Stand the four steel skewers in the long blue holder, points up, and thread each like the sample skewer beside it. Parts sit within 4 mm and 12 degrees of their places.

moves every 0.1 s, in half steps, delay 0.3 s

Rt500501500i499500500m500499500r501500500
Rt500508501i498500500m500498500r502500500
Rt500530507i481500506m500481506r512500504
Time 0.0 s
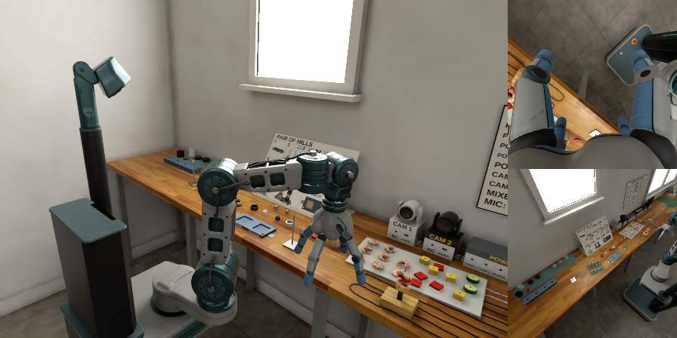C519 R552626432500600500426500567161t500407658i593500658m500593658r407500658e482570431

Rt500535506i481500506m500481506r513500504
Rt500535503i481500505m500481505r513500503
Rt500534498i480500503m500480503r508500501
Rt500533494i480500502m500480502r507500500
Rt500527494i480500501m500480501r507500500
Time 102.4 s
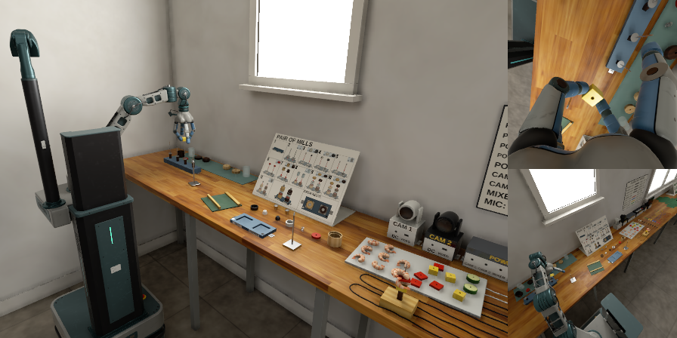C519 R401615718500600500593500536024t500478658i607500650m500521657r394500651e340562681

R504542556501516498500e518512522
R504542554500518500500
R503536551500518500500
R501528544500512500500
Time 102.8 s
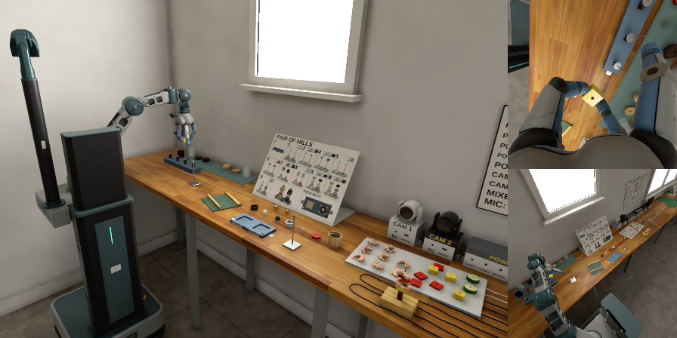C519 R401620725500600500595500530024t500478658i607500650m500521657r394500651e342565685

R502522532501510498500
R502514521501506498500
R500510515501504498500
R501504509
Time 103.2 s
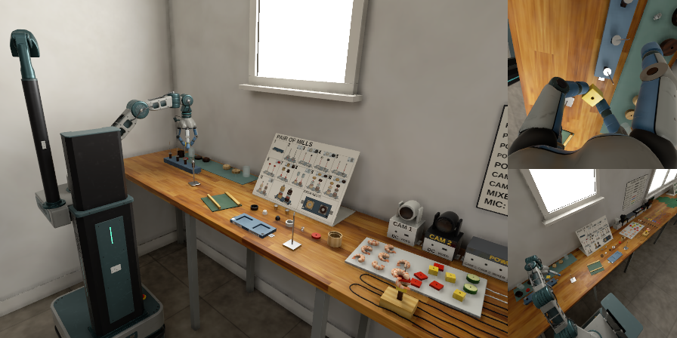C519 R401627734500600499598501519024t500478658i607500650m500521657r394500651e345570691

hold
hold
hold
hold
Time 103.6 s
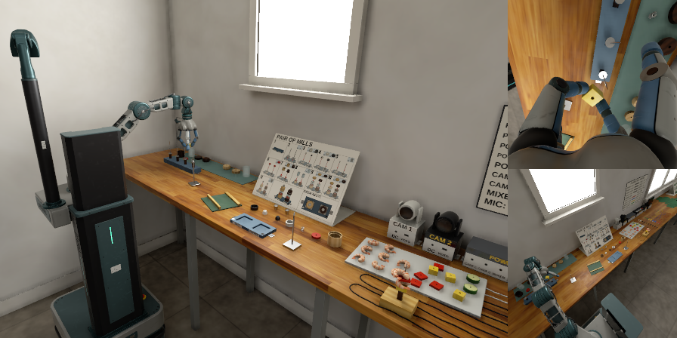C519 R402629737500600500599500517024t500478658i607500650m500521657r394500651e346571692

R512502514
R525506527e549516503
R528512530e560520496
R524514522e552524489
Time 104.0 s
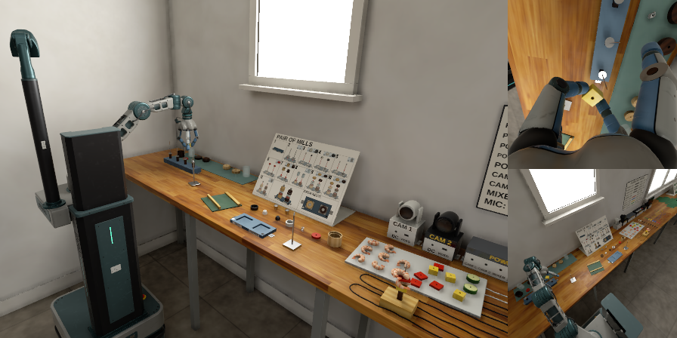C519 R402629738501600500599499517024t500478658i607500650m500521657r394500651e347572692

R510514514e532520493
R506516508500500500500e513512500
R503528505e502504501
R501544503e499500497
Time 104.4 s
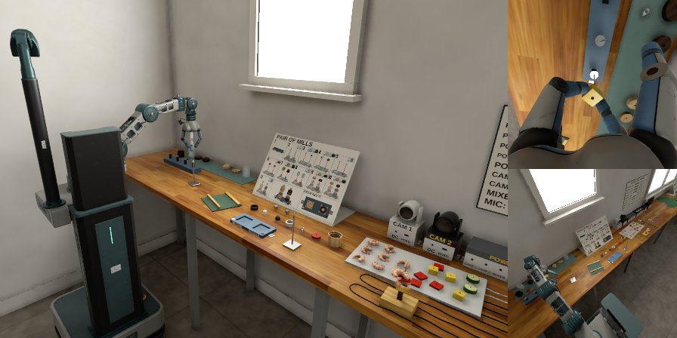C519 R406633743501600500599500517024t500478658i607500650m500521657r394500651e357575691

R499562502e501498498
R500574500t500505498m500494498e502500501
R501568498e502504501
R500552500e501506503
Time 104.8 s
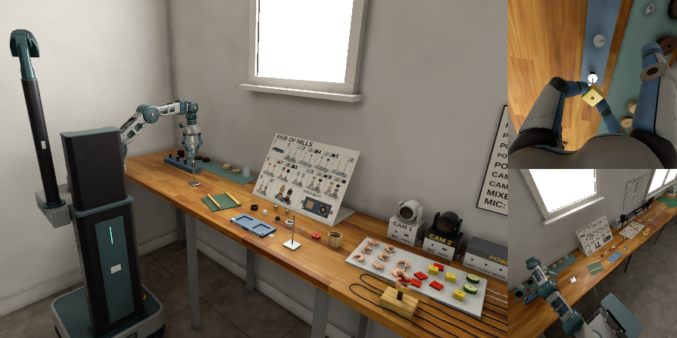C519 R407644743500600499599500517024t500478658i607500650m500521657r394500651e357575691

R500536500
R498524499
R498512499
hold
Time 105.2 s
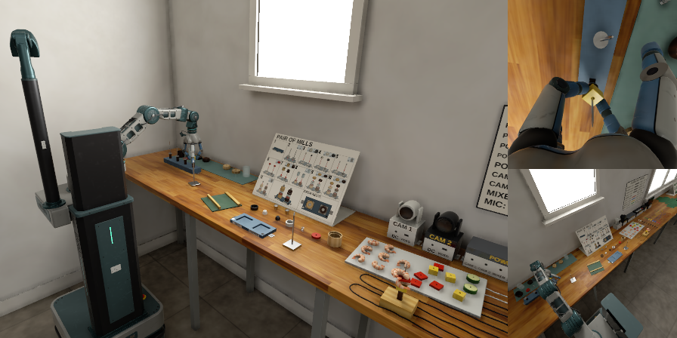C519 R407654743500600500599500517024t500479658i607500650m500522658r394500651e358577692

hold
Rt500504499m500494498
Rt500501499m500498499
Rt500499500m500501500
Rt500497500m500503500
Rt500495500m500505500
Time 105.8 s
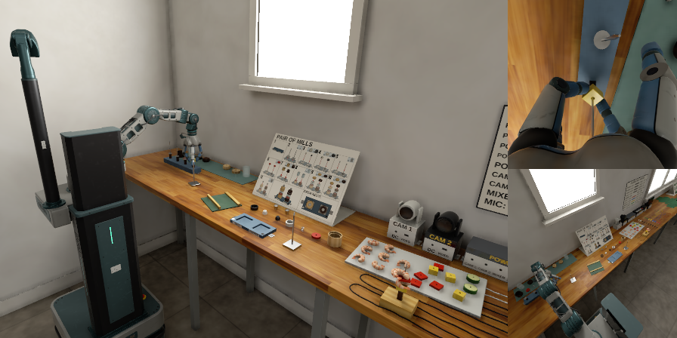C519 R407655743500600500599500517024t500479658i607500650m500522658r394500651e357577692

Rt500493500i508500495m500506500r492500494
Rt500495500i511500492r487500491
Rt500498500i513500490r487500490
R500496500i510500493m500500499r490500492
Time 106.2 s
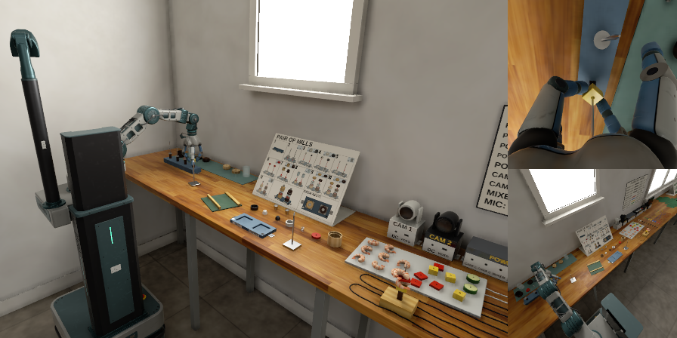C519 R407655743500600500599500517034t500474658i608500650m500526658r392500650e357577692

R501480498r494500495
R501460496i504500497r496500497
R504440480500494500500r498500498
R506426462500488500500
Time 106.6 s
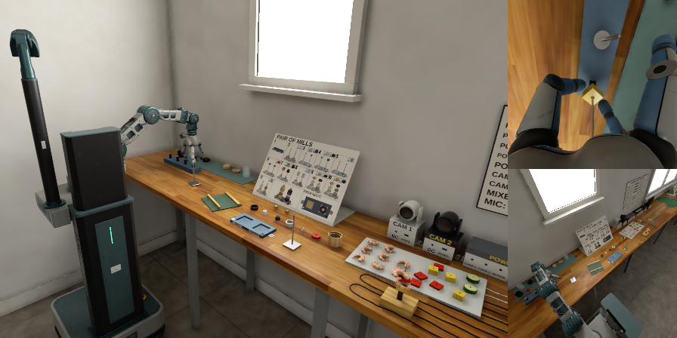C519 R407654743500600500599500517038t500471658i621500640m500529658r379500641e357576692

R510426440500482500500
R513434424499478502500
R516438417499474502500
R514438416499474502500
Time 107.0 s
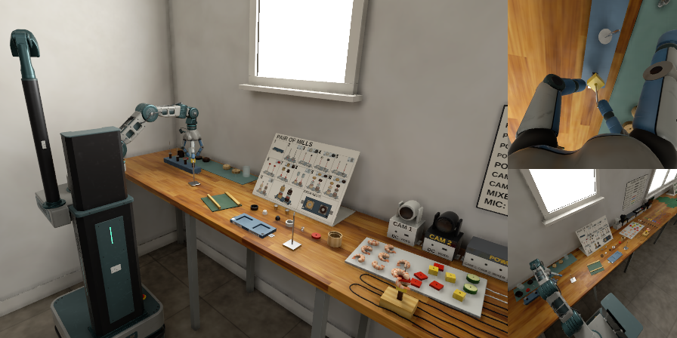C519 R407642738501600500597499523038t500471658i624500639m500528657r376500638e356570686

R512440420500474500500
R513444424498476499500
R513450431497478501500
R511456438497482501500
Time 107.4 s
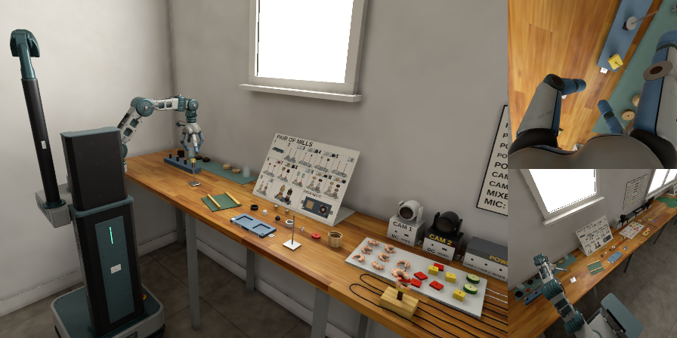C519 R411627719501600501591499542038t500471658i624500639m500528657r376500638e354561674

R507464450499486502500
R505474464499490502500
R503482476500492500500
R503488484
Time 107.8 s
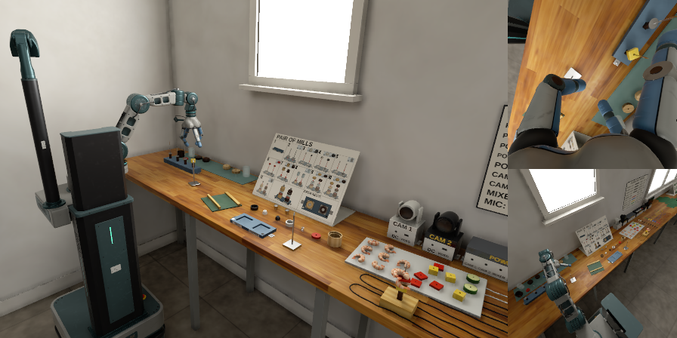C519 R413618707501600500584499553038t500471658i624500639m500528657r376500638e353557666

R500494492
hold
hold
hold
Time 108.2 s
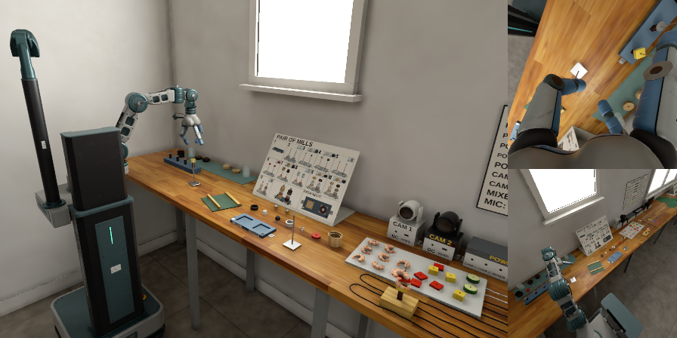C519 R414615702500600500582499558038t500471658i624500639m500528657r376500638e353556663

hold
hold
B497500500
B492500500
B488500501
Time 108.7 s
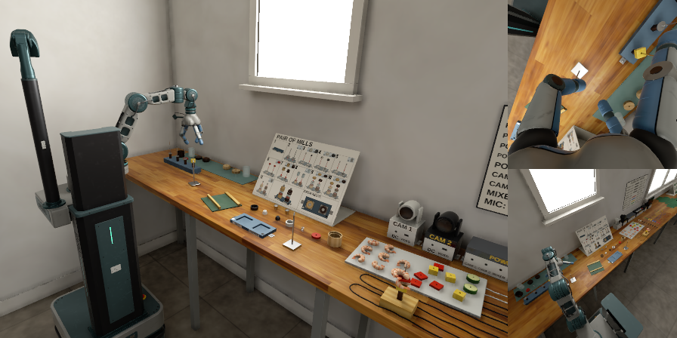C519 R414615702500600500582500557038t500471658i624500639m500528657r376500638e353556664

B485500501
B481500501
B476500501
B472500502
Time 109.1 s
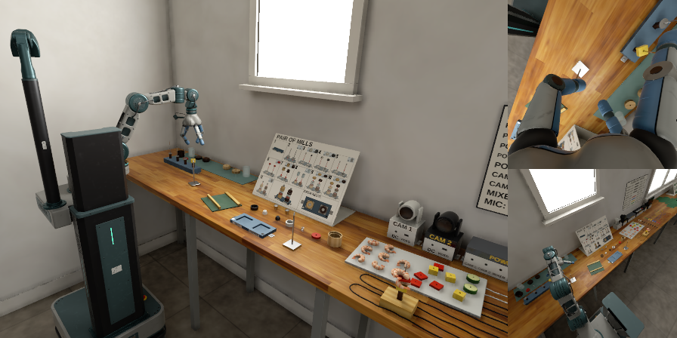C519 R416615700500600500582500557038t500471658i624500639m500528657r376500638e356556660

B469500502
B466500503
B462500503
B458500503
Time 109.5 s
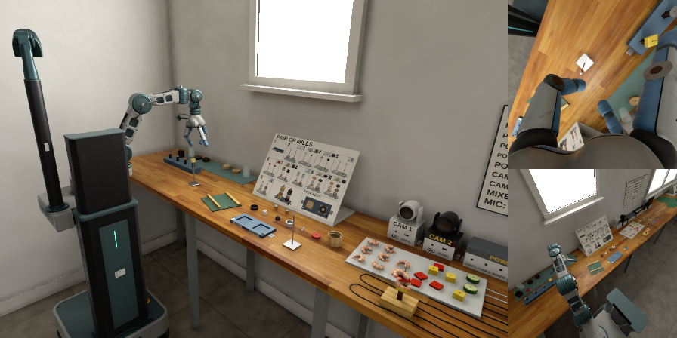C519 R425615691500600500582500558038t500471658i624500639m500528657r376500638e364556652

B455500503
B452500503
B449500503
B446500503
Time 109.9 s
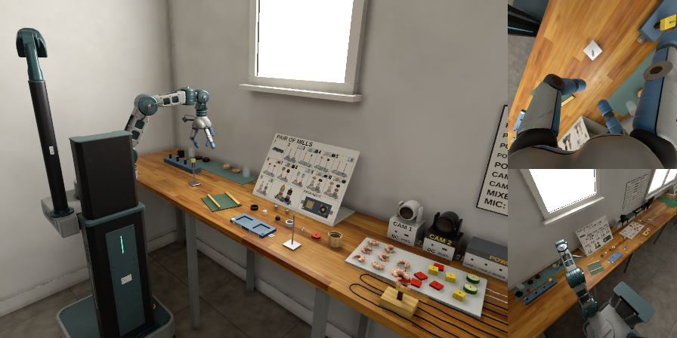C519 R437615679500600500581500558038t500471658i624500639m500528657r376500638e376556640

B443500504
B441500504
B439500504
B436500504
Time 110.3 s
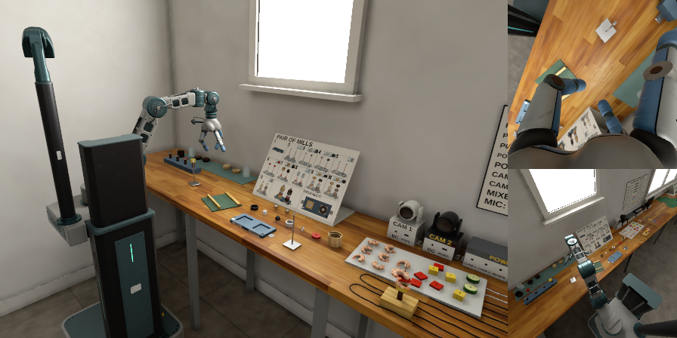C519 R450615666500600500581500559038t500471658i624500639m500528657r376500638e392556624

B434499504
B432499504
B430500503
B429500502
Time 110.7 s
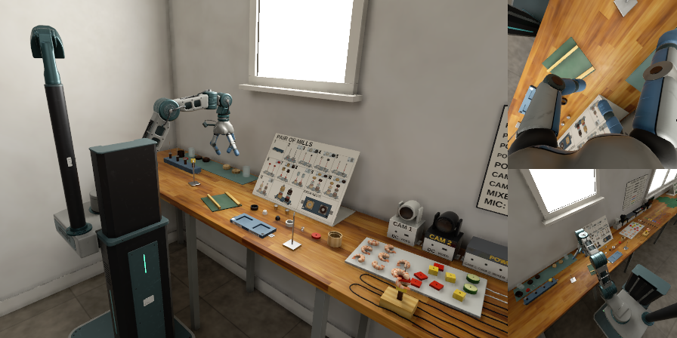C519 R469615649500600500580500560038t500471658i624500639m500528657r376500638e412556606

B427500504
B426499505
B426499505
B425500504
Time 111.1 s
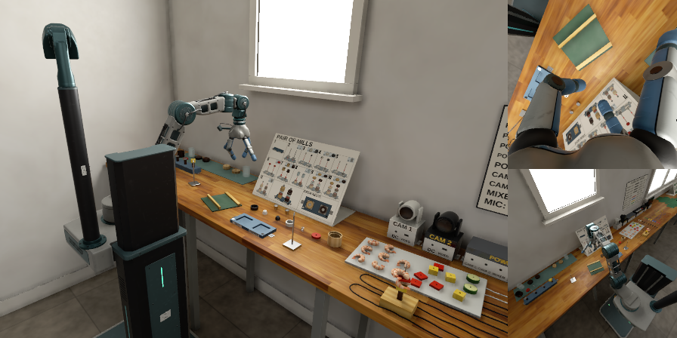C519 R493615626500600500579500561038t500471658i624500639m500528657r376500638e434556585

B424500503
B424500504
B424499505
B424499505
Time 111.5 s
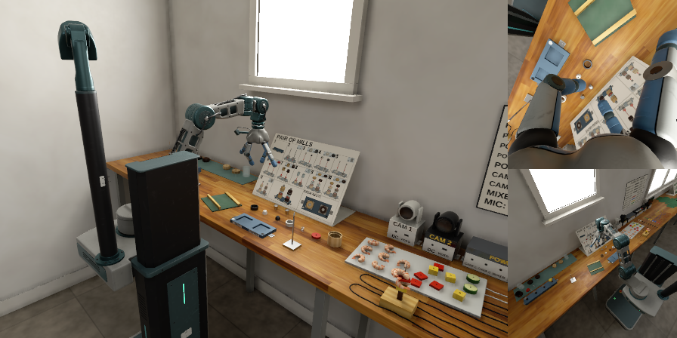C519 R513615608500600500578500562038t500471658i624500639m500528657r376500638e457556563

B425500504
B426500502
B426500504
B427499505
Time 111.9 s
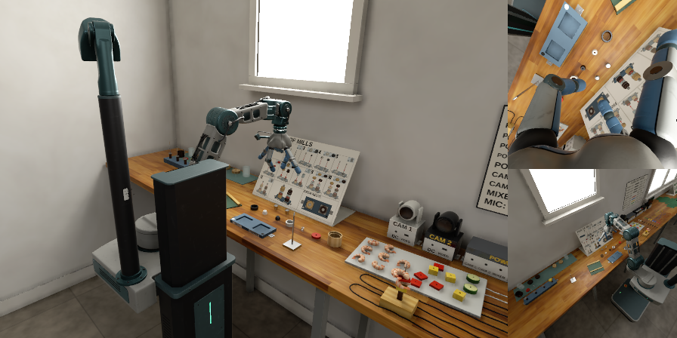C519 R536615588500600500577500563038t500471658i624500639m500528657r376500638e481556542

B428499505
B430500504
B431500502
B433500504
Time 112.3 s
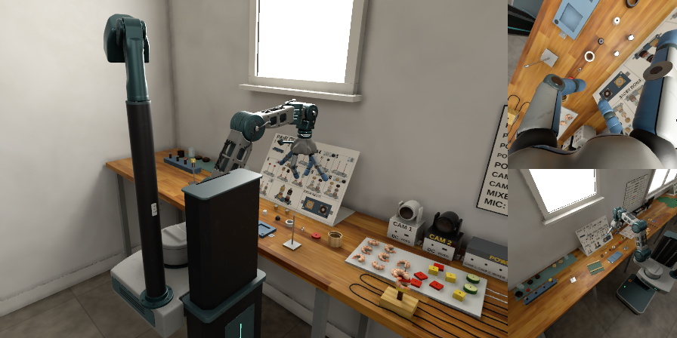C519 R559615568500600500577500564038t500471658i624500639m500528657r376500638e505556522

B435500504
B437500504
B440500504
B442500504
